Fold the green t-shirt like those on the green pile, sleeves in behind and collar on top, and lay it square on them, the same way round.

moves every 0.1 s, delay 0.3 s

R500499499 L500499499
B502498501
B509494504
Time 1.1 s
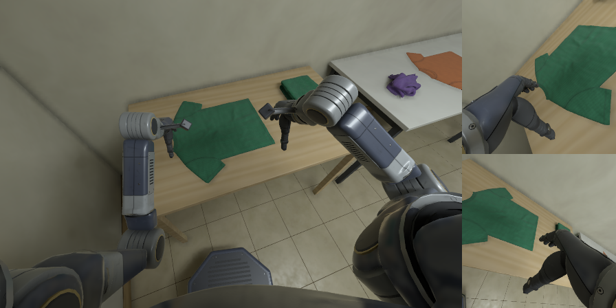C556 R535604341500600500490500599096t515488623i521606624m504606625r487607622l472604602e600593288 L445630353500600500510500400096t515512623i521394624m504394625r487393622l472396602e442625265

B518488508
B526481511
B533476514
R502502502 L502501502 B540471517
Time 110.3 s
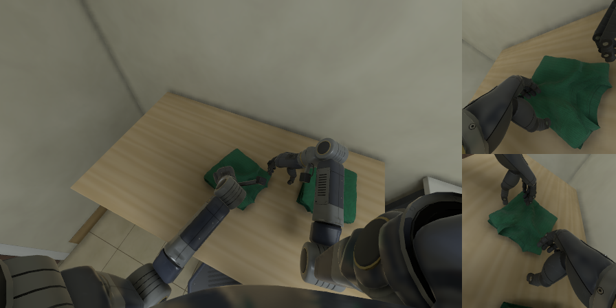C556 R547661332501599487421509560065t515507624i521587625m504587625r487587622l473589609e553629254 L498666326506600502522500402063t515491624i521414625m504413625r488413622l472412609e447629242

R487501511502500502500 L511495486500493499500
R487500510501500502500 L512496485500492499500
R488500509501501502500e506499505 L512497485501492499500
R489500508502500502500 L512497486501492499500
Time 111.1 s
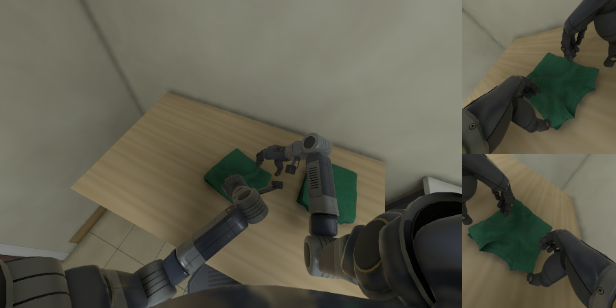C556 R536662342495599491420501560065t515507624i521587625m504587625r487587622l473589609e556628259 L507663316508600505542501409064t515493624i521414625m504413625r488413622l472411609e451629244

hold
hold
L500499499
hold
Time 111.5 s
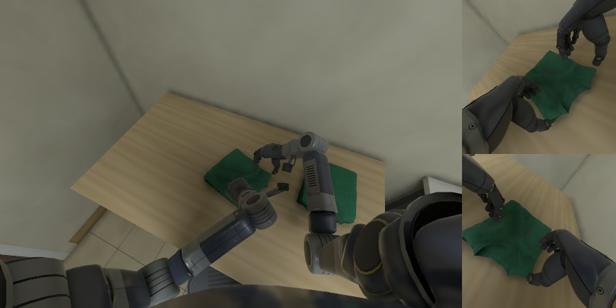C556 R534662344494599491421501561065t515507624i521587625m504587625r487587622l473589609e557628260 L510662313508600505548500412064t515493624i521414625m504413625r488413622l472411609e453629245

Rt500501500r500498500l499498500 L499500499r500502500l500502500
R499500499501500501500t500507500i500497500m500498500 L499501499t500493500i500503500m500502500
R498502499t500502500i500498500l499500500 L499503500t500498500i500502500
R497505499500500501500t500508500i500495500m500497500l500502499 L498505501501499499500t500490500i500505500m500503500
R496507499499499501500t500498500i500499500m500499500 L497507501502498499500t500502500i501500500m500501500
R496510499499499502500i500501500 L496510501502498499500i500499500
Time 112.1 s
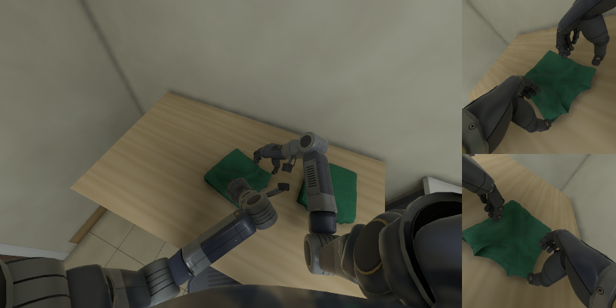C556 R534662344493599492421499561061t515510624i521585625m504586625r488586622l473584611e557628260 L510662313508600505548500412061t515490625i521415625m504414625r488415622l472413609e453628245

R495512499i500502500l499504499 L496512502502498499500i500498500
R494513499500500502500l499504499 L496513503503497499500
R494513499500499503500 L496514503503497499500
R496514499l499503499 L497515502502498499500
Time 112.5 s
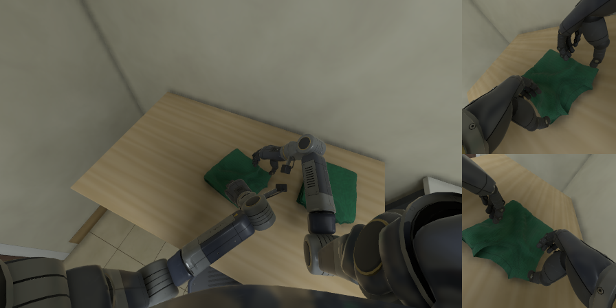C556 R533666344491599491420499560058t515511624i521583625m504585625r488585622l474583611e557628260 L509666313510599507550501413058t515489625i521416625m504416625r488415622l472413609e452629245

R497515499500500501500 L498515500
R498514499 L499514499501499500500
R500512499500500500500 L499512499
R500510499l500502499 L500510499
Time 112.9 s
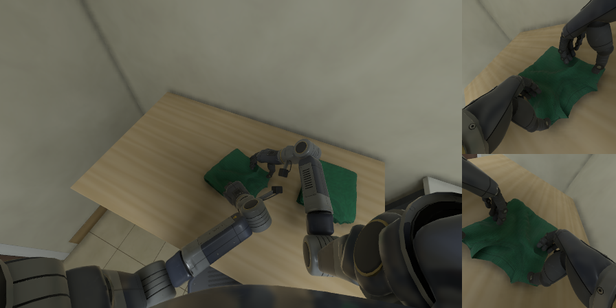C556 R530673344488599491420496559060t515509624i521584625m504585625r488585622l473585610e556628259 L508673315511599511553504415060t515491625i521416625m504416625r488415622l472413609e450629244

R499508499l499503499 L499508499
R499507498m499500500l500502499 L500505500
R500507498l499504499 L499504500
Rm499500501
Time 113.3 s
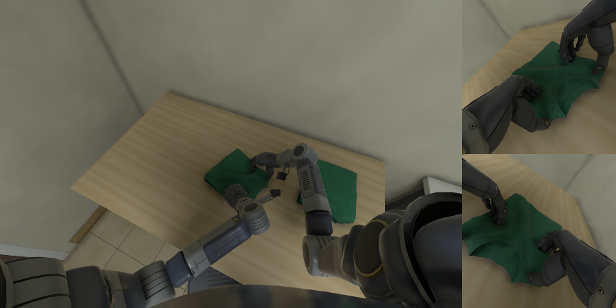C556 R530677344488599491420496559060t515509624i521585625m505585625r488585622l473585610e556628259 L508678315510599512554504416060t515491625i521416625m504416625r488415622l472413609e450629244

hold
Rl499503499 Lm500499501
Rm499501502
hold
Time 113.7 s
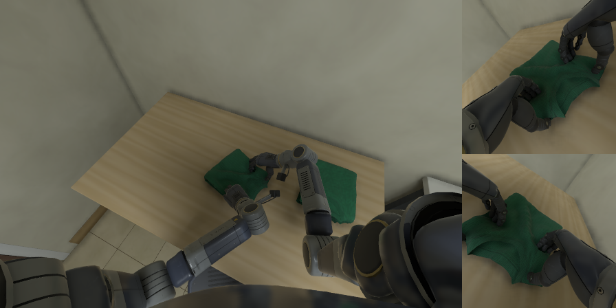C556 R530678345487599492420494559060t515509624i521585625m504584624r487585622l473585610e556628260 L508679316510599512554505416060t515491625i521416625m504416625r488415621l472413609e451629245

Rl500502499 Lm500498501
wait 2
Rl499502499 L499503499500500500500
R500505498499500500500t499500501l499504499 L500503499502500501500
Rm498501502l499504499 L500503499502500502500
R500505498499500500500 L500503499502500502500m499498501
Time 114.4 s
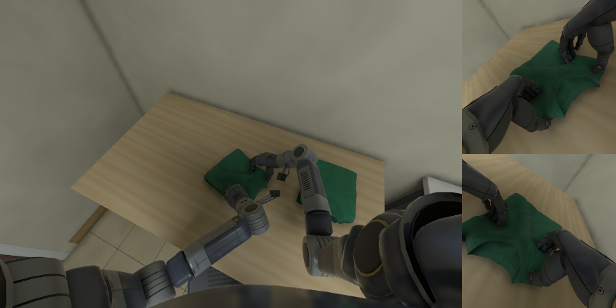C556 R530678345487599492420494559060t515509624i521585625m504584625r487585622l474584611e556628260 L508679316510599513554505416060t515491625i521416625m504416625r488415621l472413609e451629245

R500504498499500500500i500500501
Ri500499500m500499500r500496500l500501499
Rt500505499i500496500m500498499r500493500l500495499 Lr499499500
R500505499499500499500t501511499i500493500m501496499
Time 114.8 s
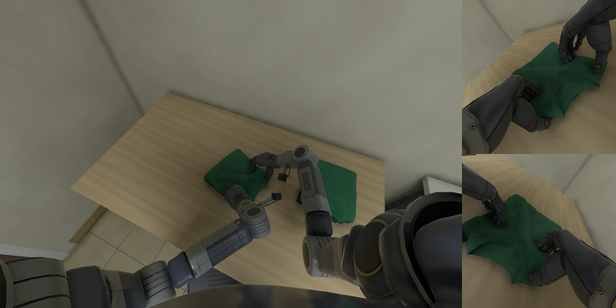C556 R530678344485599493420492559060t515509625i521584625m504584626r487585622l473586610e556628260 L508679316507598517554510416060t515491624i521416625m504416625r488415621l472413609e451629245

Rt501515498i500491499m500495499l499496499
Rt500510499m500494500r500496500l499496499 L499502499500500500500m500498500
Rt500504499m500494500r500494500l500494500
Rt499499500i500495500m500494500r500493500l500493500 Lr501500500
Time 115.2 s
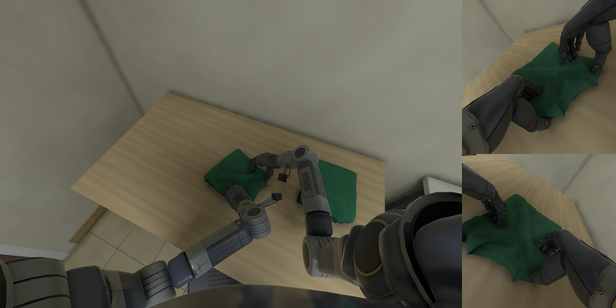C556 R530678344485599493420492559052t516515624i521581626m504582625r488579622l473580610e556628259 L508679316507598517554510416060t515491624i521415625m504416626r487415621l472413609e451629245

Rt499498501
Rt500502500i500495500m500495500r500497500 Lt500495500i500505500m500504500r501505500l500505500
Rt501517497i500489499m500492500r500498500l500498500 Lm500505500r500505500
R500504497t502531490i499481496m500488498r500497500l500498500 L499502499499500500500i500505500r500505500l500505500
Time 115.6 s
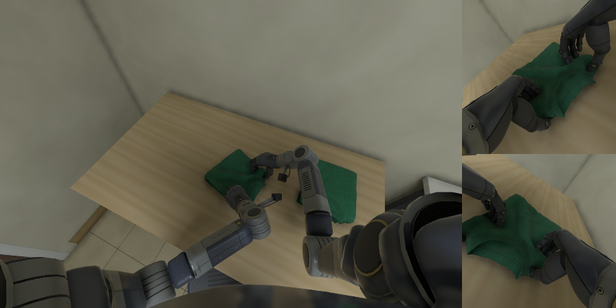C556 R530678344485599493420492559041t516520624i521576625m504577624r488573622l472574609e556628259 L508679316507598517554511416061t515491624i521415625m504415625r487415621l472413609e451629244

Rt503535486i499478494m500486497r500497500l500497500 Lt500496500i500505500m500505500r500505500l500505500
Rt503527488i499480494m500487497r500494500l500495500 L500502499499500499500t500496500i500505500m500505500r500505500l500505500
Rt502519492i500481495m500489498r500494500l500494500 Lt500496500i500505500m500505500r500505500l500505500
Rm500489498r500495500l500494500 Lt500496500i500505500m500505500r500505500l500505500
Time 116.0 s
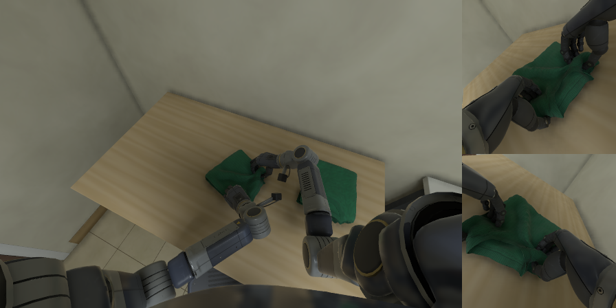C556 R530678344485599493420492559016t517538620i521567624m504569624r488569622l472571609e556628259 L508679316507598517554510416053t515487624i521420625m504419625r488419621l472418609e451629244

Rt502520491i500480494m501489498r500495500l500495500 Lt500496500i500506500m500505500r500505500l501505500
Rt502522490i499479493m501488497r500495500l500495500 L500503498498500499500t500496500i500506500r500505500l501505500
R500504498498500498500t502523489i499478493m501488497 Lt500496500i500506500m500504501r500505500l500505500
Ri499478492m500487496r500496500l500496500 Lt500495500i500506500m500504501r500505500l500505500
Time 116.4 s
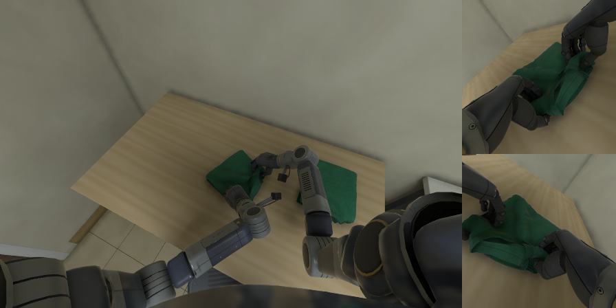C556 R530678344485599493420492559008t517542619i521564625m504565624r488563622l472565610e556628259 L508679316508598517554510416044t515483625i521425626m504423625r488423622l472425609e451629244

R500505497t502524487i499477491r500496500 Lt500495500i500507500m500504501r500505500l500505500
Rt502526487i498477491m500486495l501497500 Lt500495500i500507500m500505500r500505500l500505500
Rr500497499 L500503498498500499500t500495500i500507500m500505500r500505500l500505500
Rt502526486i497477491r500497499 Lt500495500i500508499m500505500r500505500l500505500
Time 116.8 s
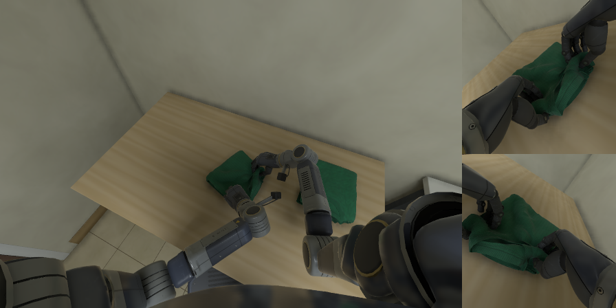C556 R530678345486599492420493559007t517541620i522563625m504563625r487559622l472560610e556628260 L508679316508598516554509416034t515479625i521431626m504427625r488428622l472431609e451629244

Rt502527486i497476491m500486495r500497499l500498500 Lt499494500i500508499m500505500r500505500l500506500
Lt499494499i500508499m500505500r500505500l500505500
Lt499494499i500507499m500505500r500506500l500506500
Rt504528485i503475490m501486495r500498500 L500504498498500499500t500494499i500508499r500506500l500506500
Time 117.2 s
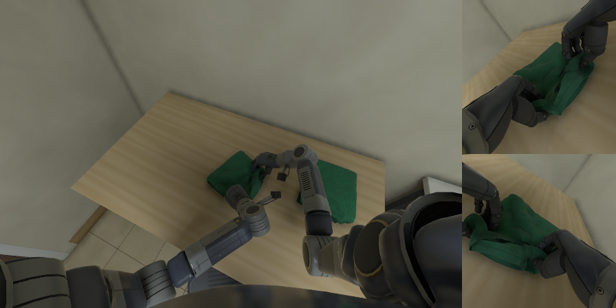C556 R530678345486599492420493559006t517541621i520563626m504562625r487557622l473557610e556628260 L508679316509598515554508416023t516473625i521438626m504433625r488433622l472438609e451629245

Rr500498500 Li500508499m500505500r500506500l500506500
Rl500499500 Lt500494500i500508499r500506500l501506500
Rt502530484i491478491m501486494r500497499l500498500 Lt500499500i499502499m500504501r500506499l501506500
Rt502531484m502485494 Lm500505500r500507499
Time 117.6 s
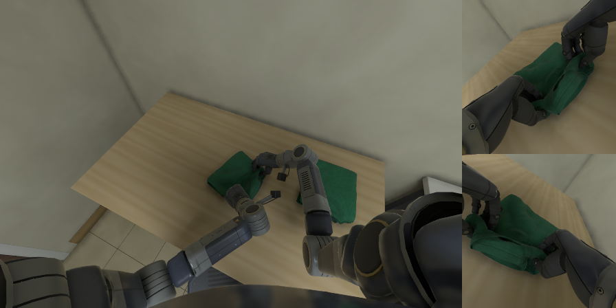C556 R530678345486599492420493559006t518541621i525562626m503561626r487556622l473556610e556628260 L508679316509599514554507416016t515471625i522442626m504437625r488437622l472444609e451629245

Lm500505500r500507499
R501506498i496476490 Lt500493499i500505499m500501500r500507500l500497500
Rt504531483r501498500 Lt501477493i499513496m500504498
Rm500485494l500499500 Lt503464485i499520492m500507496
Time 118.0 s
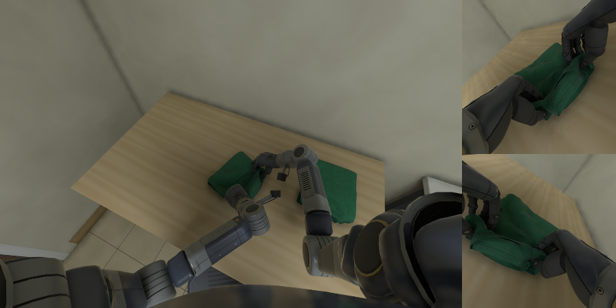C556 R530678345486599492420493559005t516541622i522561626m504560626r487554622l472554610e556628260 L508679316509599514554507416016t516472625i521443626m504440626r488443622l473451610e451629245

L499505497t505457478i498525488m500510495r501507497
Lt504461480r501507497
Rr500498500 Li493523489
Ri492477490m501485494 Lt504462480i496526488m501509496l500501500
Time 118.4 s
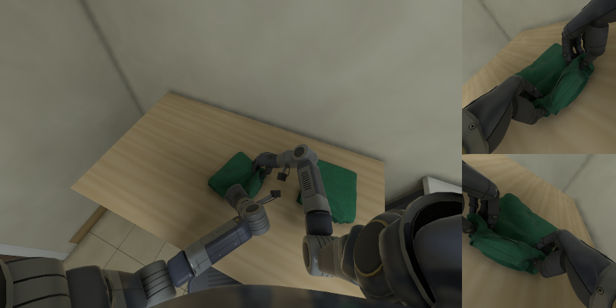C556 R530678345486599492420493559005t518540622i528559626m504560626r488553622l472554610e556628260 L508679316509599514554507416007t517466624i525445626m504442624r487446623l473448610e451629245

Rt503532483 Lt504462480
Rl500499500 Li497527487m501510496l500502500
Ri497475489 Lt504461479i497528487
Ri498474489m502485494r500498499
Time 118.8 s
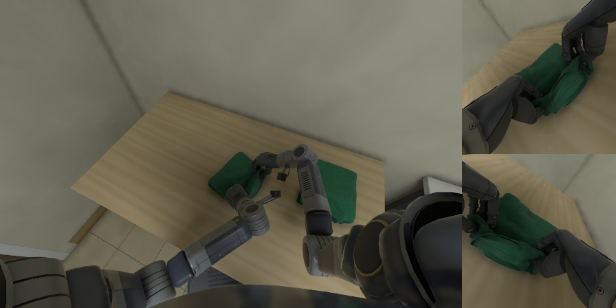C556 R530678345486599492420493559005t517540622i524560626m503559626r488552622l472553610e556628260 L508679316510599514554507416006t516464624i522444627m504443624r488449621l472448610e451629245

Rt504533482
Lm501510496
Rm502485493l500499500
Ll500501500
Lt504460479
hold
Li497528487
hold
hold
Li497529487m501511496
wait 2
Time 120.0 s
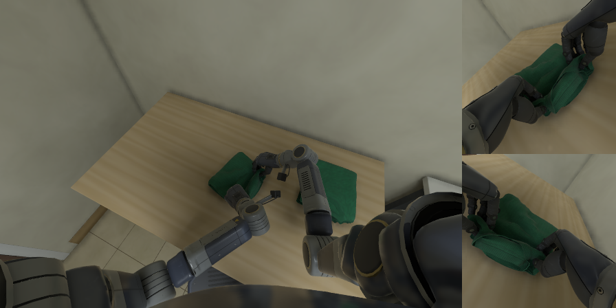C556 R530678345486599492420493559004t516540622i522560626m503559626r487551622l472551610e556628260 L508679316510599514554507416005t516465624i521444627m504444624r488449621l472450610e451629245

Lt504458478m500511495l500501500
Li496528487
hold
hold
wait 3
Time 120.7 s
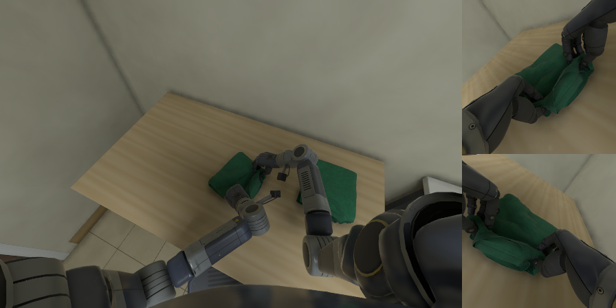C556 R530678345486599492420493559004t516540622i522560626m503559626r487551622l472551610e556628260 L508679316510599514554507416005t516466625i522446627m504445625r488450621l472451610e451629245

hold
hold
hold
hold
hold
hold
L499505498
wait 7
R500503499 L498502499
R499500499 L497499499
R498494500i498474488 L496494500
R496488502499500499500 L495488502r500503498
R494483503m502485493 L494482503
R493479503 L493479503
R493477504 L493477504
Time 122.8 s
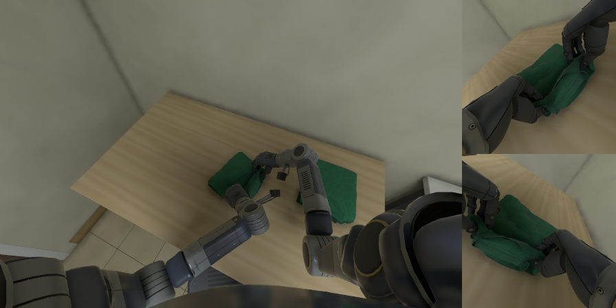C556 R529676344486599491420494559004t516540622i521560626m503559626r487551622l472551610e556628260 L507677316510599513554506416005t516466625i522446627m504445625r488450621l472451610e450629244

R493476505t504534481 L493476504
R493476505r500499500 L493477504
R493478504 L494479504
R494481503 L495481504
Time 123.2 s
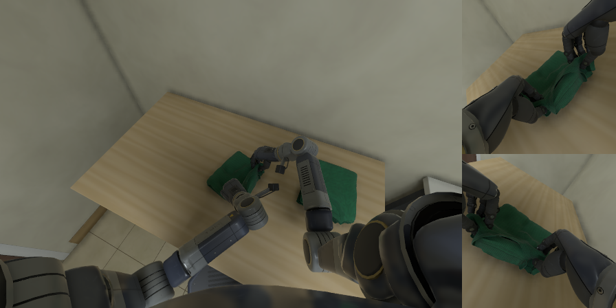C556 R527668346487599491419495559004t516540623i520560626m505558626r487550622l472551610e557628262 L505668318510599513554506416005t516466625i522446627m504445625r487451620l472451610e450629244

R496484502 L495484503
R497489501 L496490501
R498493501 L498494500
L499497500
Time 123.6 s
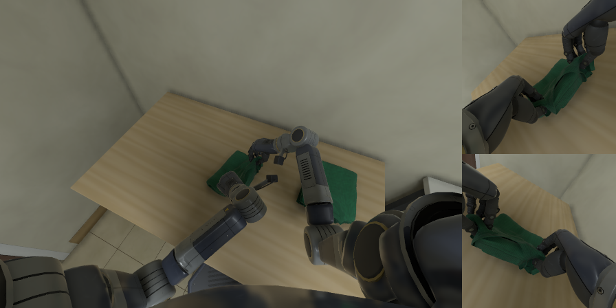C556 R524658348487599491420495559004t516540623i520560626m505558626r487550622l472551610e558627266 L502659320510599513554506416005t516466625i522446627m504445625r487451620l472451610e450629244

L499499499
R499500499
hold
hold
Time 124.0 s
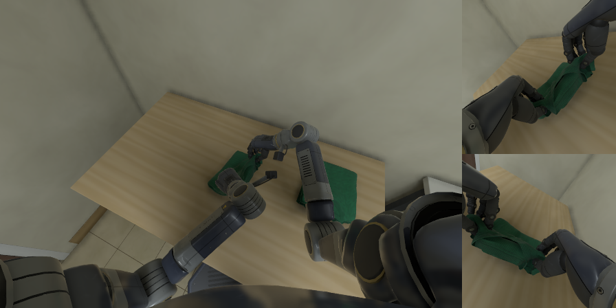C556 R524655349487599491419495559004t516540623i520560626m505558626r487550622l472551610e559626267 L501656321510599513554506416005t516466625i522446627m504445625r487451620l472451610e451629245

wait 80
R499497499 L499497500
R499494500 L498494500
R498489501 L497489500
R496485502 L496485501
R495480502 L495481502
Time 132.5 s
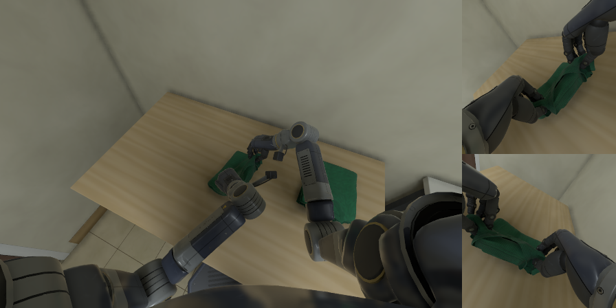C556 R523655349487599491419495559004t516540623i520560626m505558626r487550622l472551610e559626267 L501656321510599513554506416005t516466625i522446627m504445625r487451620l472451610e451629245

R495477503 L495478503
R494475503 L494475504
R494473504 L494474504
R494472504 L494473503e511497506
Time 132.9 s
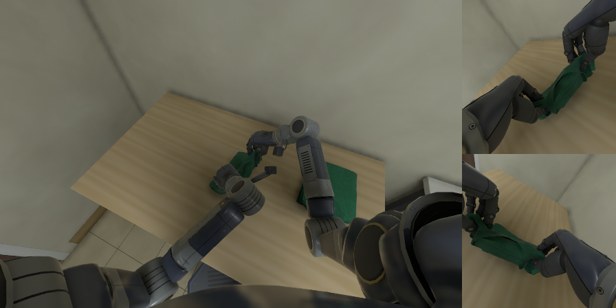C556 R522649350487599491419495559004t516540623i520560626m505558626r487550622l472551610e559625270 L500649322510599513554506416005t516466625i522446627m504445625r487451620l472451610e452629246

R493473503e507492517 L494473503e512497506
R494474503 L494474503
R495476503 L494476503
R495480503 L495480503
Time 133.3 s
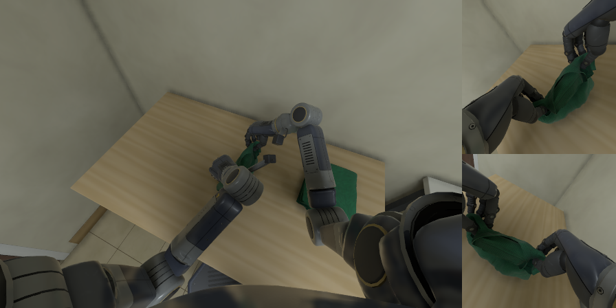C556 R519636352487599491419495559004t516540623i520560626m505558626r487550622l472551610e562622278 L497637324510599513554506416005t516466625i522446627m504445625r487451620l472451610e457627249

R496484502 L496484502
R497488501 L497488500
R498492500 L498492500
R499496499
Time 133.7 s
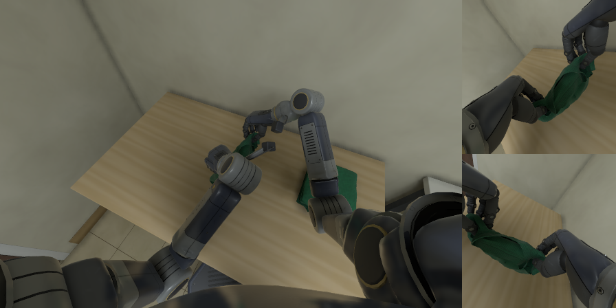C556 R518627354487599491419495559004t516540623i520560626m505558626r487550622l472551610e563620283 L495628326510599513554506416005t517466625i522446627m504445625r487451620l472451610e460626252

hold
R499499499
hold
hold
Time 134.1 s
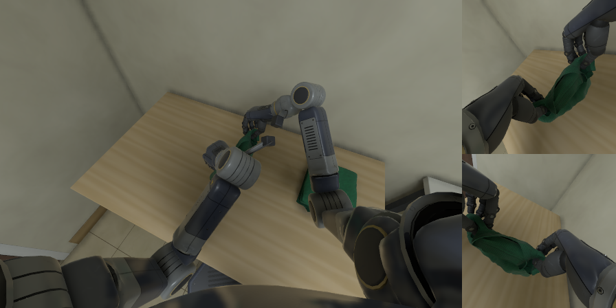C556 R517624355487599491419495559004t516540623i520560626m505558626r487550622l472551610e563618285 L494625326510599513554506416005t517466625i522446627m504445625r487451620l472451610e462626254

hold
hold
hold
hold
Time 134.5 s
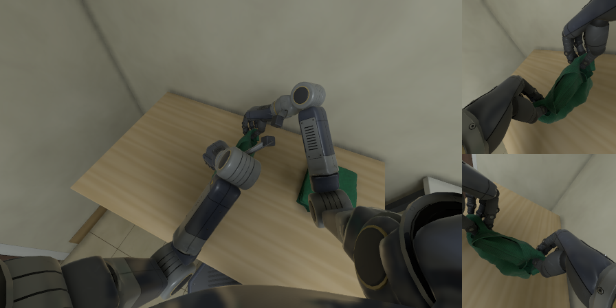C556 R517624355487599491419495559004t516540623i520560626m505558626r487550622l472551610e563618285 L495625326510599513554506416005t517466625i522446627m504445625r487451620l472451610e462626254

hold
hold
hold
hold
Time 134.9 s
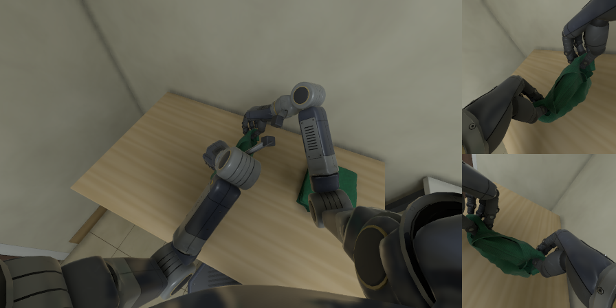C556 R517624355487599491419495559004t516540623i520560626m505558626r487550622l472551610e563618285 L495625326510599513554506416005t517466625i522446627m504445625r487451620l472451610e462626254

hold
B500500499
B500500491
B499499479
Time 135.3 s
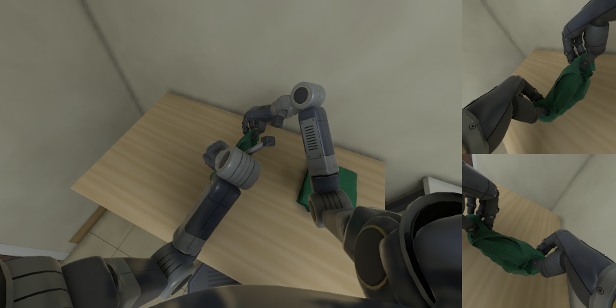C556 R517624355487599491419495559004t516540623i520560626m505558626r487550622l472551610e563618285 L495625326510599513554506416005t517466625i522446627m504445625r487451620l472451610e462626254

B499499466
B498499455
B498499445
Rm500485493 B498499437
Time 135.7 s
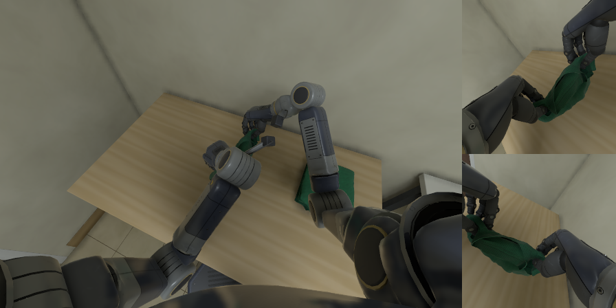C556 R517624355487599491419495559004t516540623i520560626m505558626r487550622l472551610e563618285 L495625326510599513554506416005t517466625i522446627m504445625r487451620l472451610e462626253

Lt504457477i496528486 B498499431
B497499427
Ri499473488 B497498426
B498498427
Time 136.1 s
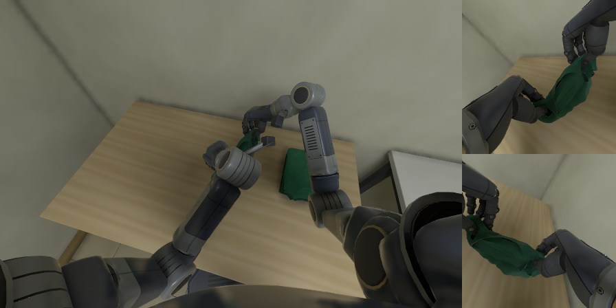C556 R517624355487599491419495559004t516540623i520560626m504558626r487550622l472551610e563618285 L495625326510599513554506416005t517466625i522446627m504445625r487451620l472451610e462626254

B498499430
B498499435
B498499443
Rt506535481 B498499454
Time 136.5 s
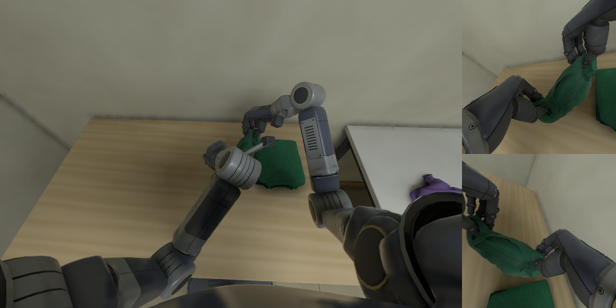C556 R517624355487599491419495559004t515540623i521560626m503558626r487550622l472551610e563618286 L495625326509599513554506416005t518464625i522444627m504445625r488452620l472451610e462626254

B498499465
B499499477
Rr500498500 L499499499500501500500 B500500489
Rl500499500
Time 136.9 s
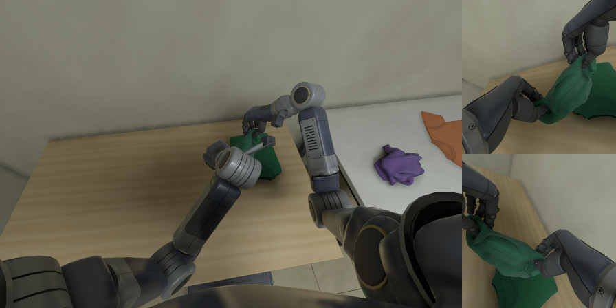C556 R517624355487599491419495559004t514539623i522559626m503558626r487550622l472551610e563618285 L494625326509599513554506416004t519464625i522444627m504446625r488452620l472451610e461626254

hold
hold
hold
hold
